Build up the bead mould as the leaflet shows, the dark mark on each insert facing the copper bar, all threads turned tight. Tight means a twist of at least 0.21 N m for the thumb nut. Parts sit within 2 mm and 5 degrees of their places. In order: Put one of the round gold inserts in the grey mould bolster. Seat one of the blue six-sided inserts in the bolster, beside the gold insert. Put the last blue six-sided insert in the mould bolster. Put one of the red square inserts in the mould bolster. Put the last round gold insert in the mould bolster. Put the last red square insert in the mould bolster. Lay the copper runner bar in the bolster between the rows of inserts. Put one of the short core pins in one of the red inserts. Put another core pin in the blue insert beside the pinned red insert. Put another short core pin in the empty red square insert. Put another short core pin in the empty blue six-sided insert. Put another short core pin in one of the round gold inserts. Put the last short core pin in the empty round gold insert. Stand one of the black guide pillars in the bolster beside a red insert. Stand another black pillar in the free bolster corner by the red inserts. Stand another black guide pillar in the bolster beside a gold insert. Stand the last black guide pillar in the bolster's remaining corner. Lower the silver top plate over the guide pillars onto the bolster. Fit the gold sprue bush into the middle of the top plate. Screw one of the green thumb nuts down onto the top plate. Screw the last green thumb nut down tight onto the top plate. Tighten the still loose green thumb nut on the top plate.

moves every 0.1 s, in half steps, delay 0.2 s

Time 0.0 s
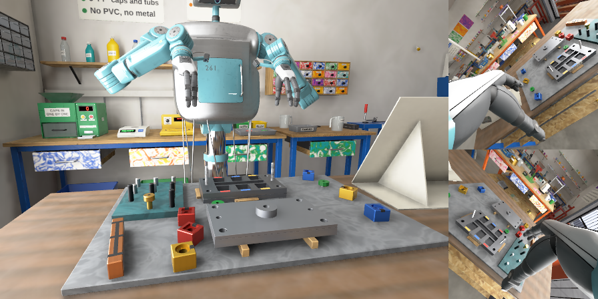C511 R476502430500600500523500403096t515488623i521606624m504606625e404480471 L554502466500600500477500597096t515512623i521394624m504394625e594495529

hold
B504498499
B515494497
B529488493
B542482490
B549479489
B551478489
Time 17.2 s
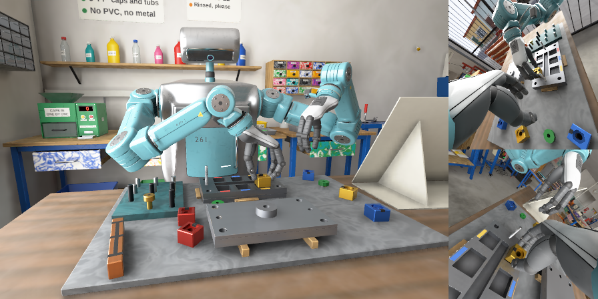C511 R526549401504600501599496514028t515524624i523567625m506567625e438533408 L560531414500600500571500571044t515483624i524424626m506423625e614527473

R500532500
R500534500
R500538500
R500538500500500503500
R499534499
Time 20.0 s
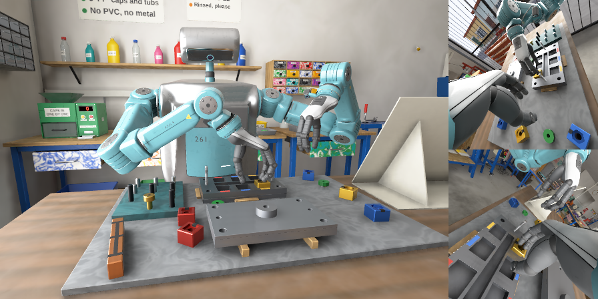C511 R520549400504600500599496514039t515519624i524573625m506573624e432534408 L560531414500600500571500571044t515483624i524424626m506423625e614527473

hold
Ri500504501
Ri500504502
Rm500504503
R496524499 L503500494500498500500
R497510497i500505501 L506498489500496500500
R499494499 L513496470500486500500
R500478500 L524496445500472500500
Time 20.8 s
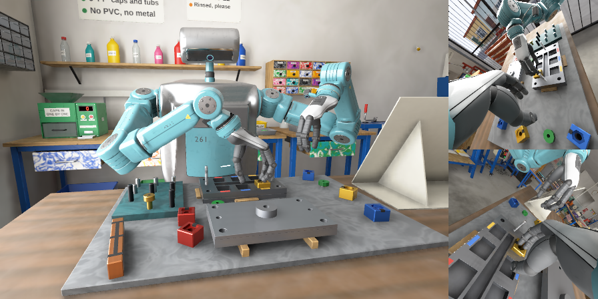C511 R519549400504600500599496514040t515519624i524574626m506575626e432534407 L560531414500600500570500572044t515483624i524424626m506423625e614527472

R493452499i500499499m500501500 L535496422497458500500
R480426497i500497499m500498498 L542498407497448500500
R458416494 L546504394497442500500
R428418490499502501500 L549514388497440500500
R402434488 L546532391497442500500
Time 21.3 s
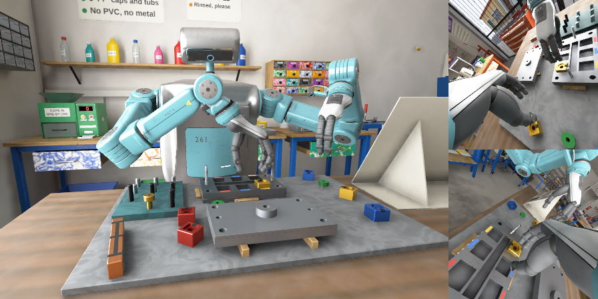C511 R516537400501600500599499514042t515519624i524576625m506576626e432526404 L568530396500600499543501590044t515483624i524424626m506423625e610526463

R387460486501502501500 L545554398497444500500
R380482485 L538572416496454499500
R378496483501502501500 L527578442496468499500
R378500486 L514572466499482499500
R378502486500502500500 L506564486499492499500
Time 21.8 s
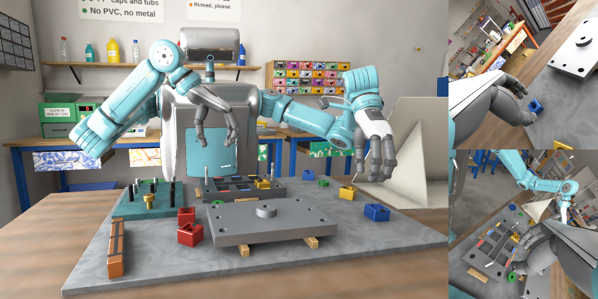C511 R489525396500600500599500512041t515519624i524575625m506575625e411523406 L579542370500600498497502600044t515483624i524424626m506423625e603530454

R377502485 L500548497
R377502485501502501500 L500528500
R380502485e403480553 L500512500
R380502485e405472558
R381502486501502501500e418476560
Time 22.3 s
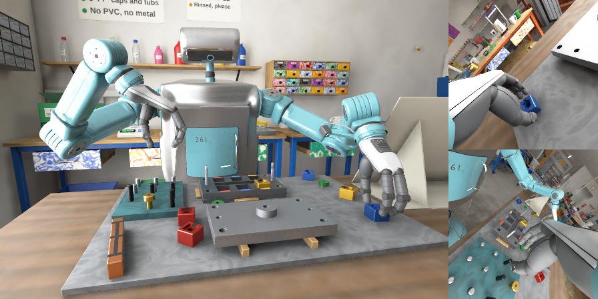C511 R457525393501600500599499510041t515519624i524575625m506575625e386523417 L580554367500600497492503600044t515483624i524424626m506423625e602534456

R387502486
R405504488499502501500
R431504490
R459506496
R483504497501500501500
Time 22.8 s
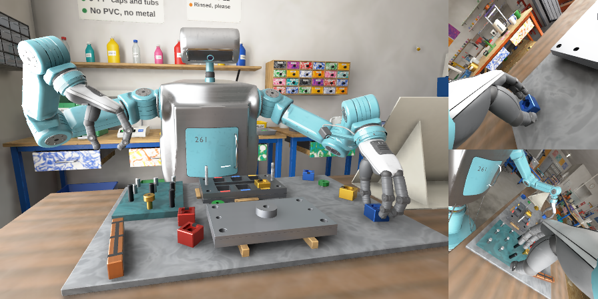C511 R429526390501600499600499509041t515519624i524575625m506575625e370519431 L580555367500600497492503600044t515483624i524424626m506423625e602535456

R496502499
hold
hold
L501500501500504500500t500495500i500506500m501505500
L503500503500506500500
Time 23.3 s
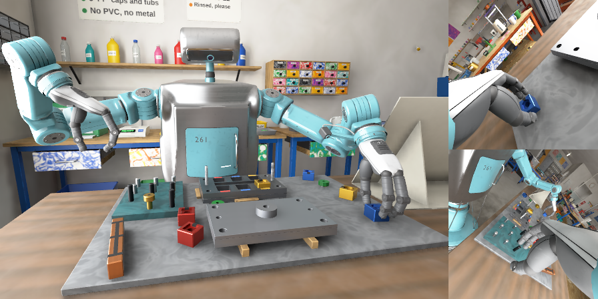C511 R425526390500600500600500509041t515519624i524575625m506575625e369519432 L580555367500600497492503600044t515483624i524424626m506423625e602535456

Lt500495500i500506500m500505500
L500500500500502500500t500496500i500506500m500505500
L500500500t500496500i500501500m500505500
Lt500499500m500505500
Lt500496499i500504499m500502499
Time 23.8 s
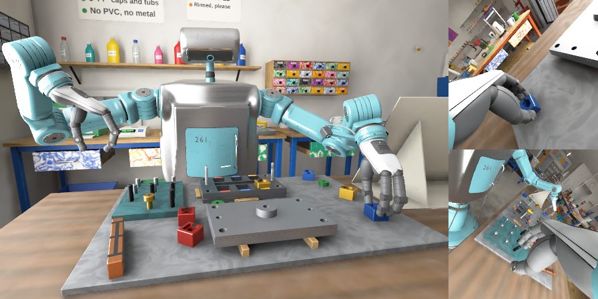C511 R425526390500600500600500509041t515519624i524575625m506575625e369519432 L581555368500600497495503600032t515478625i524431626m507431626e602534457

Lt501487497i499509498m499505498
L500498500t501478494i498513497m499509496
L500494500t502476493i498513497m499510496
L500476500500502500500t502476493m500511496
L496458501500506500500i499513496
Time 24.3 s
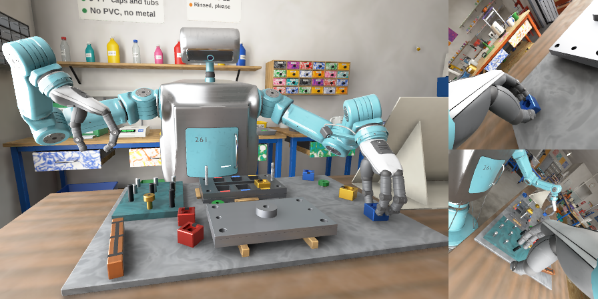C511 R425526390500600500600500509041t515519624i524575625m506575625e369519432 L581554368500600497495503600029t515476624i524433626m506432625e602534456

L486440506500516500500
L475434511500530500500
L460452517501548499500
L451476521501562499500
L445494524501570499500
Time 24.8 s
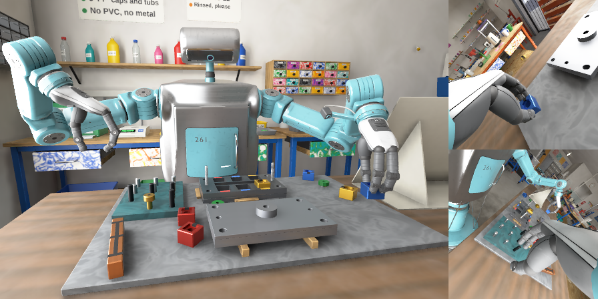C511 R425526390500600500600500509041t515519624i524575625m506575625e369519432 L576541370500600498516502599028t515476624i524433625m507432625e603529453

L445498524503572500500
L445500524503572500500
L445500524503572500500
L445500524501572499500
L445500524500572500500
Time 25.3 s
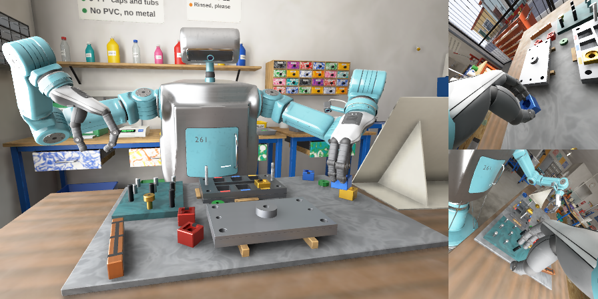C511 R425526390500600500600500509041t515519624i524575625m506575625e369519432 L561540377500600499573500569028t515476624i524434625m507432625e600528450

L442500524501570501500
L442500524503570500500
L445500524501572499500
L445500524500572500500e470470465
L445500524501572501500e476456468
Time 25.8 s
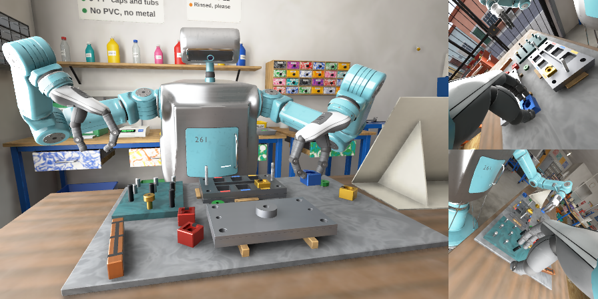C511 R425526390500600500600500509041t515519624i524575625m506575625e369519432 L547540383500600500599500510028t515476624i524434625m507432625e591526440

L445498524501570501500e474450466
L443500526501570501500e467450465
L445500524500570500500e460450463
L445500524500572500500t504476493e453450465
L445500524501572501500e446450466
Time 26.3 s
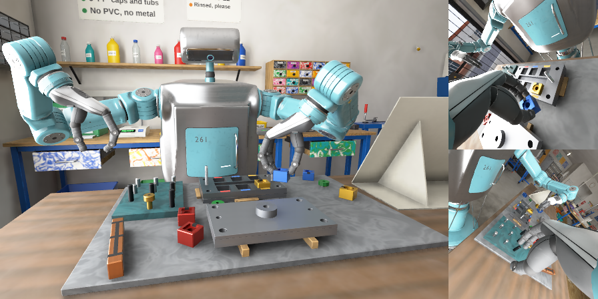C511 R425526389500600500600500509041t515519624i524575625m506575625e369519432 L532540390500600501585501448028t515476624i524434625m507432625e583514432

L443500523501570501500e439448468
L445500524501570501500e435450472
L448500524501566501500e435454478
L455506520501558501500e439458485
L468520513499540501500e459474490
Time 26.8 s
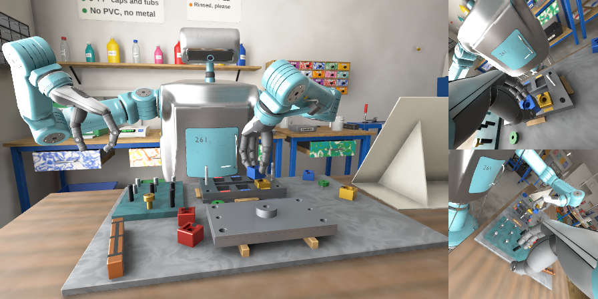C511 R425526390500600500600500509041t515519624i524575625m506575625e369519432 L518541397500600502537502407028t516476624i524433625m507433625e567501424

L480532509499524501500e479492496
L493530504e492502497
L499518501e500504500
L500508500e500504500
L500504500500500500500e499502499
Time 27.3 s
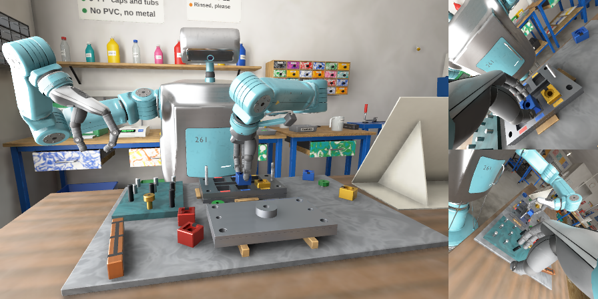C511 R425526389500600500600500509041t515519624i524575625m506575625e369519432 L513546399500600502517502402028t516476624i524433625m507433625e561498423

hold
hold
R500500500 L500498500
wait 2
L500502500501498499500t502472490i497515495m499511496
L500504500503496497500t503466487i497518494m499514495
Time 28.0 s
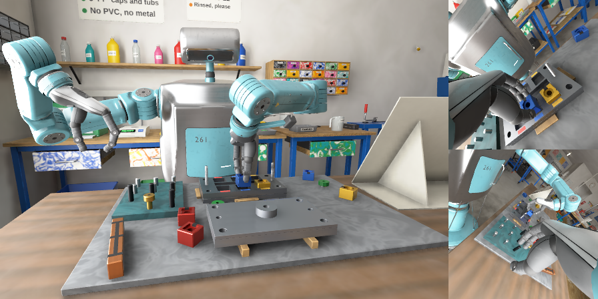C511 R425526389500600500600500509041t515519624i524575625m506575625e369519432 L513547399500600502517502401028t516476624i524433625m507433625e561499423

L500510500t503465487
L501516501m499515494
L501522501
L500524500
L500528500
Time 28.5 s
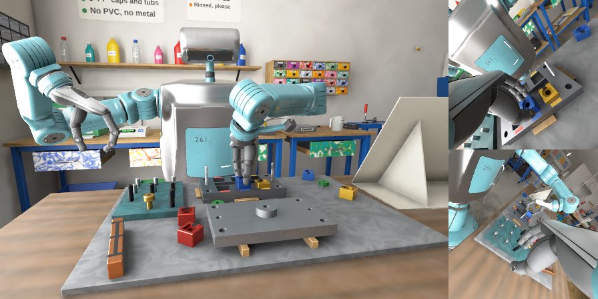C511 R425526390500600500600500509041t515519624i524575625m506575625e369519432 L513549399501600503519503402028t516476624i524433625m506433625e561500423

L500532500
L500534500
L499534499
hold
hold
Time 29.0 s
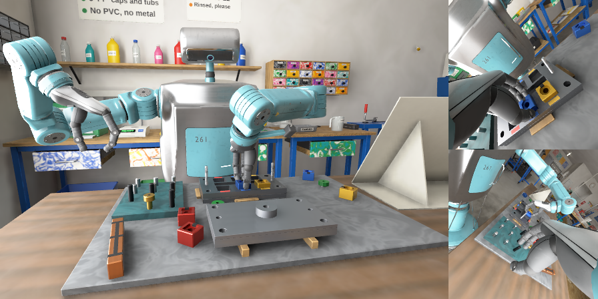C511 R425526390500600500600500509041t515519624i524575625m506575625e369519432 L513552399501600503519503402027t516476624i524433625m506433624e561502423

hold
hold
L501528499
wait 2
L501516499t501482496i499509498m500508498
L501504499t499500500i500501500m500501500
L500502497t500501500i500499500m500499500
L500500497500500500500t500501500i500499500m500499500
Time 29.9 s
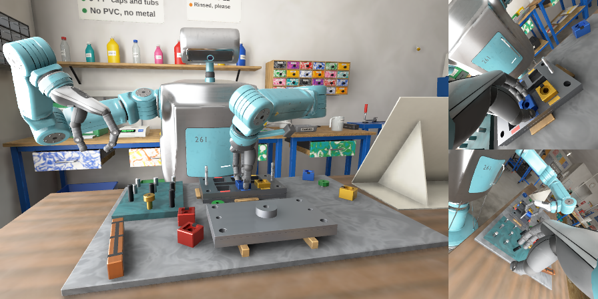C511 R425526390500600500600500509041t515519624i524575625m506575625e369519432 L513552399501600503519503402029t516477624i524433626m506432625e561502423

L501488493t500501500i500498500m500498500
L503474486497500500500t500502500i500498500m500498500e492478500
L504476470496500501500t500505500i500495500m500495500e482478499
L507488459496500501500t500504500i499495499m500495500
L506500469497500500500t500502500i500497499m500497500
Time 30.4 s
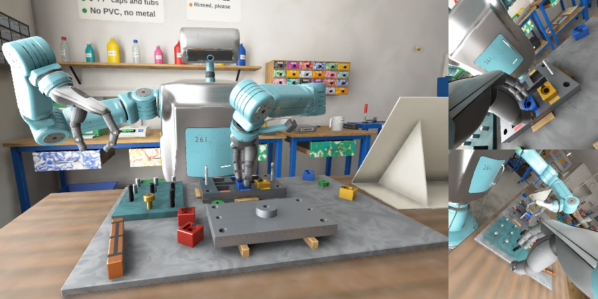C511 R425526390500600500600500509041t515519624i524575625m506575625e369519432 L513548396500600502519501402036t516479624i524428626m506428625e559499423

L501508487i500499500
L500518500m500501500
L500526500
L501532499
L500538497
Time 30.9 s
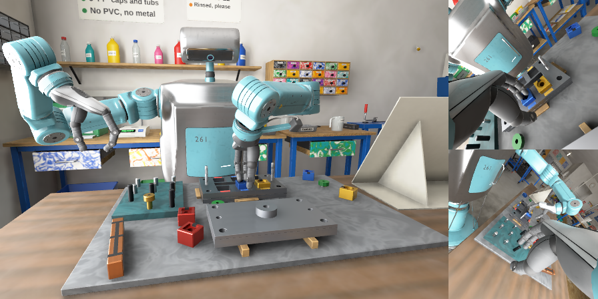C511 R425526390500600500600500509041t515519624i524575625m506575625e369519432 L514549392500600501519501402041t515482624i524426625m506426624e556500422

L500536497
Lm501497502
Li500497501
Li500496502
Lm501495503
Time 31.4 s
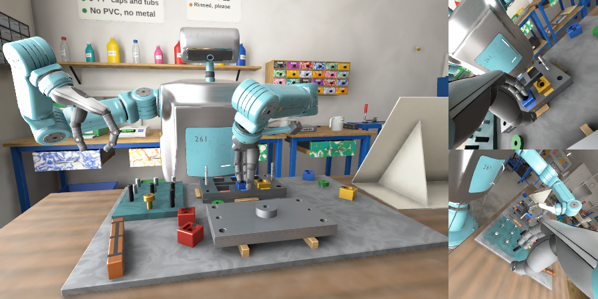C511 R425526390500600500600500509041t515519624i524575625m506575625e369519432 L514549393500600503518503402039t515482624i524428624m506428624e555501422

Li499495502
Lm501494503
Li499494502
Li500493502m501493503
L501526496t500501500i500491502m501491503
L501512496i500490502
L500494497m500491503
L500478500i500491501
L506456506494496500500i500499500m500495501e521472504
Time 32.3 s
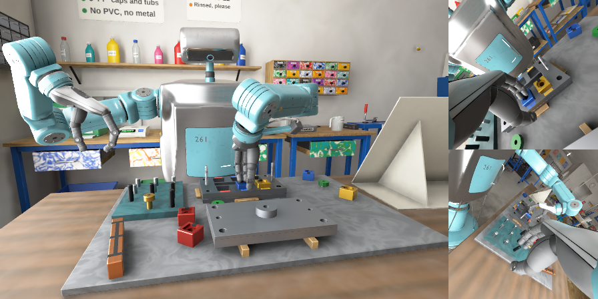C511 R425526389500600500600500509041t515519624i524575625m506575625e369519432 L514549392500600502519502402044t515482624i523423626m507424626e555500422

L516438513497492500500i500505499m500504498e535460510
L535444527499480501500m500506498e569464518
L558466544501466501500i500504499
L579486562501456501500i500502499
L591498570501450501500
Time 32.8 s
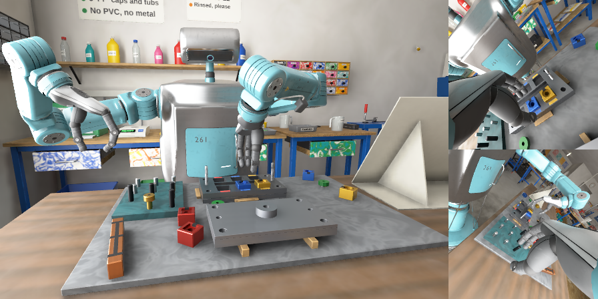C511 R425526389500600500600500509041t515519624i524575625m506575625e369518432 L519537396500600499529499404046t515483624i523422626m507422626e570493426

L595502575503446503500e643506592
L596502576503444503500e630504607
L598500578504444501500e616508621
L598500578503444500500e601510634
L594510573501446501500e582512641
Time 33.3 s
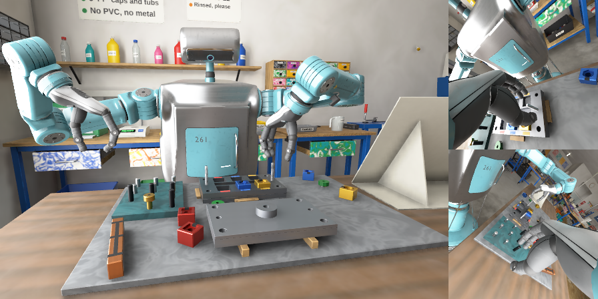C511 R425526389500600500600500509041t515519624i524575625m506575625e369519432 L543536414499600500569501428044t515483624i523424625m507423626e606494450

L588524568503450503500
L574542556504458501500
L552562541503470500500
L528568523501484499500
L513562510
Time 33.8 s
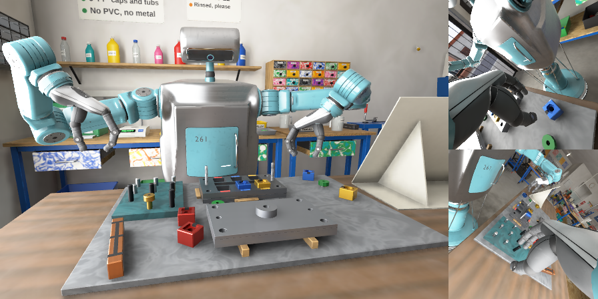C511 R425526390500600500600500509041t515519624i524575625m506575625e369519432 L565542431497600501593503464044t515483624i523424625m507423626e621500482

L504546501500498500500
L501528499
L500512500
hold
hold
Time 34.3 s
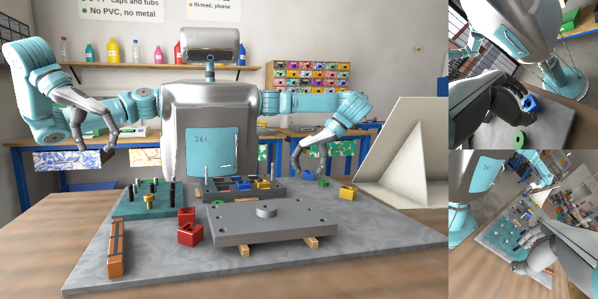C511 R425526390500600500600500509041t515519624i524575625m506575625e369519432 L568555433498600501595503469044t515483624i523424625m507423626e621503485

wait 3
L500500500500504500500t500496500i500504500m500506499
L500500500500508500500
Lt500496500i500504500m500506499
Lt500496500i500504500m500505500
Lt500496500i500504500m500504500
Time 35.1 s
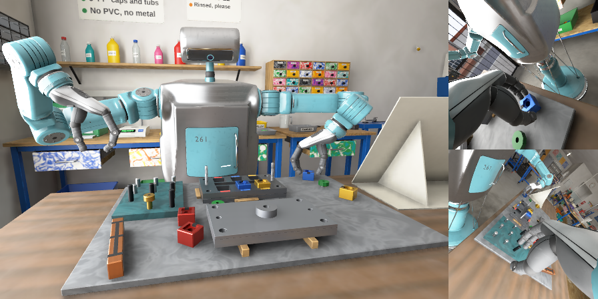C511 R425526389500600500600500509041t515519624i524575625m506575625e369519432 L568555433498600501594502466037t515480624i523427625m507428625e621503484

Lt500496500i500504500m500504500
Lt499500500i500504500m500499500
Lt500495499i500501500m500502499
L500500500t501485497i500505499m499506498
L499494501t502477493i499508497m499511496
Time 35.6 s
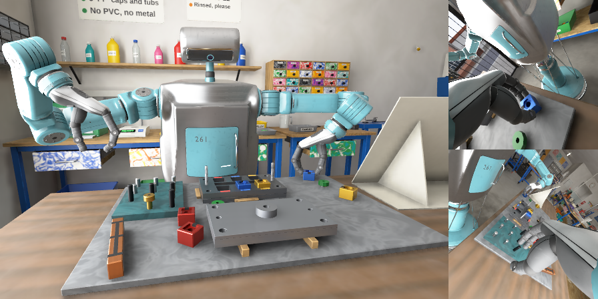C511 R425526390500600500600500509041t515519624i524575625m506575625e369519432 L568555433498600501594502466032t515478625i524431625m507431625e621503484

L497478500t502476493i499510497m499511496
L492460497500498500500i499512497m500512496
L470442490500492500500
L448434482500486500500
L418450472500478500500m499512496e487476451
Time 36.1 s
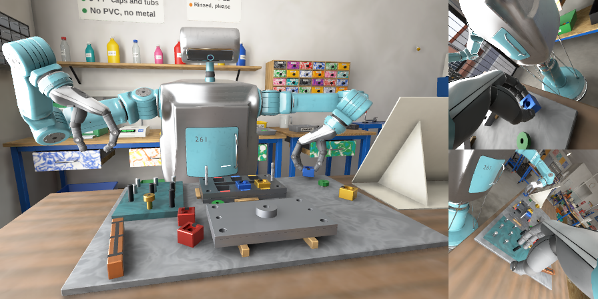C511 R425526390500600500600500509041t515519624i524575625m506575625e369519432 L566549433498600501594502467028t515475624i524431625m507432625e621501483

L394476465500474500500e483476438
L384494461500470500500e476478428
L380500459501468501500
L378500461500468503500
L380500459499468501500e452476415
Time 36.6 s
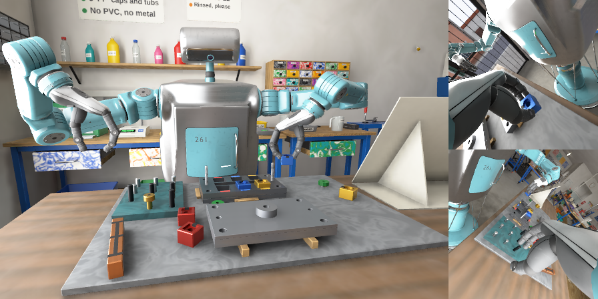C511 R425526389500600500600500509041t515519624i524575625m506575625e369518432 L542540425499600501599501488028t515475624i524432625m507432625e615495466

L388502462499472501500e446468421
L401508466499474501500
L431522476499482501500
L460534486499490501500
L484532493
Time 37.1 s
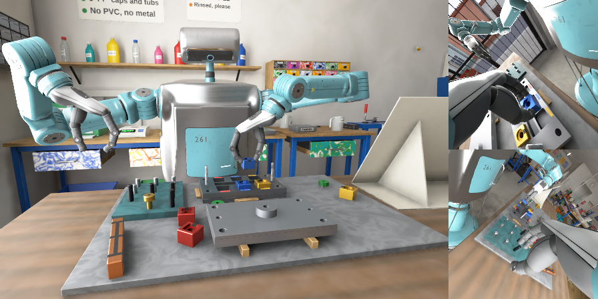C511 R425526389500600500600500509041t515519624i524575625m506575625e369519432 L513541416499600500599501513028t515475624i524432625m507432625e602489447

L496520499499498501500
L500508500
hold
hold
hold
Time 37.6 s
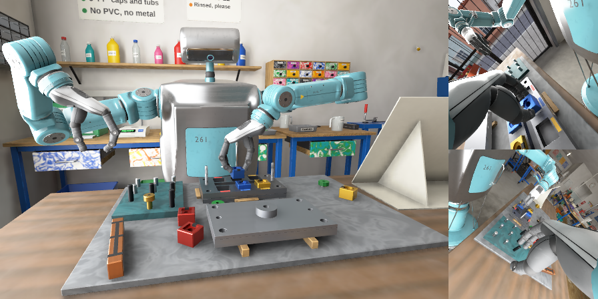C511 R425526389500600500600500509041t515519624i524575625m506575625e369519432 L510547415498600500599502517028t515475624i524432625m507432625e600491445

L500500500
hold
Lt503477493i498512497
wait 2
L500502500t504469489i498516495m499516494
L500504500499502501500t504467488i498517495
L500512500t503466486i498518494m499517493
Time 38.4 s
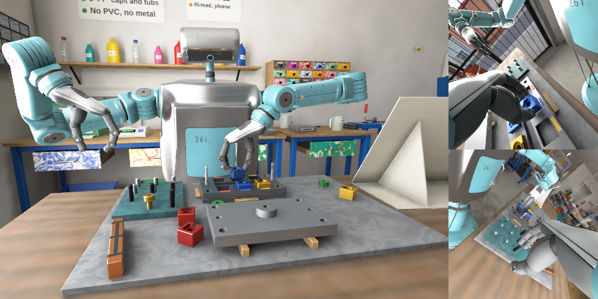C511 R425526389500600500600500509041t515519624i524575625m506575625e369519432 L510547415498600500599502517028t516475624i524432625m507432625e600491445

L500518500
L500522500
L501524501
L501528501
L501532501
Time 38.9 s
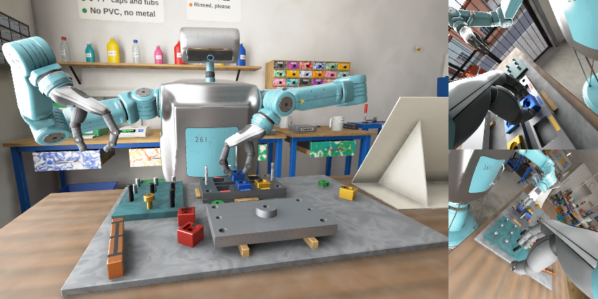C511 R425526390500600500600500509041t515519624i524575625m506575625e369519432 L510550415497600498599504516028t516475624i524432625m507433625e601493445

L501534501
L503530500
L503530500t503465487i497516495
hold
hold
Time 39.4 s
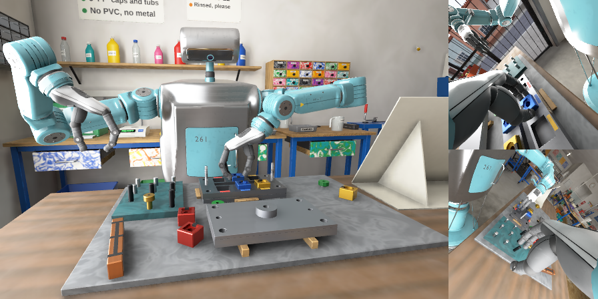C511 R425526390500600500600500509041t515519624i524575625m506575625e369519432 L510552415497600498599503516028t515475623i524432625m507433625e600494445

hold
hold
L504514501t503472491i499513496m499514495e501500501
L504504501t501489498i500505499m500506499
L503502503t500501500i499500500m501500500
L503500503t500501500i500499500m500499500
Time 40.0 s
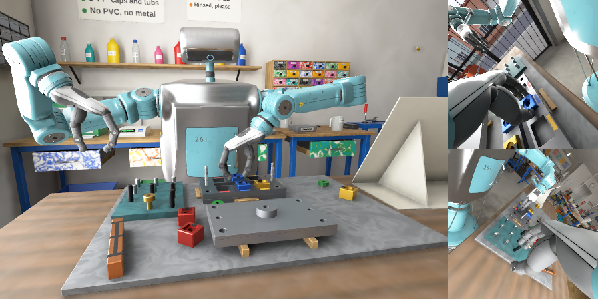C511 R425527389500600500600500509041t515519624i524575625m506575625e369519432 L510552414497600499599503516028t515475624i523432625m506432625e600493445

L503488503t500502500i500499500m500499500
L501472499t500502500i500498500m500499500
L497464492500494500500t500505500i500496500m500496499
L490468482500484500500t500505500i500495500m500494499
L479480465500468500500m500495500
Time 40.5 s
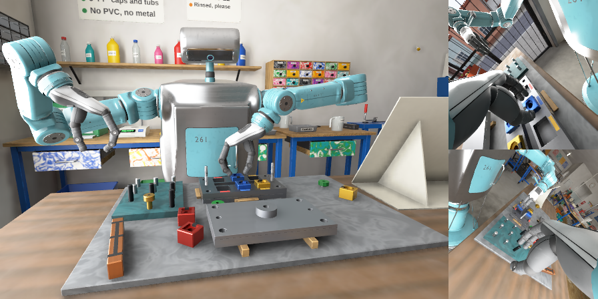C511 R425526390500600500600500509041t515519624i524575625m506575625e369519432 L510547414497600499598503517035t515479624i523428625m507429625e600492445

L469492446500454500500e463464475
L463500432501444499500e449458466
L457500424501438499500i501499500
L455500421500434500500t501501501
L455500421499432501500
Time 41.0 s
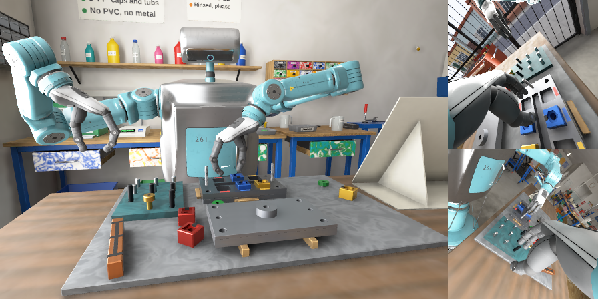C511 R425526390500600500600500509041t515519624i524575625m506575625e369519432 L502545400499600499583501556043t515482624i523424625m507424625e589483438

L456500422499432501500
L456502422499432499500
L456502419499432499500e400494465
L455500421497434500500
L459500425497438500500
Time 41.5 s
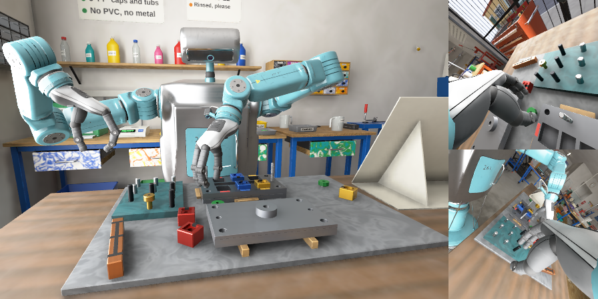C511 R425526389500600500600500509041t515519624i524575625m506575625e369519432 L490545380499600499536501593044t515483625i524424625m507424625e566480428

L463504435499444499500
L473516453499458499500e424542483
L482530470500472500500e456554487
L493544484499486501500e480556489
L497548494e494548492
